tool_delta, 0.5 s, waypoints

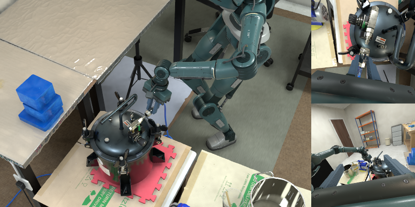R -28 939 1478, 0 7 -100, -100 8 1, 110. L -32 1252 1010, -23 96 -15, -74 -8 67, 21. Camera 1633, -1 77 64, 100 1 0

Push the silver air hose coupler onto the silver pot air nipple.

R500500500 L501500499500499500479
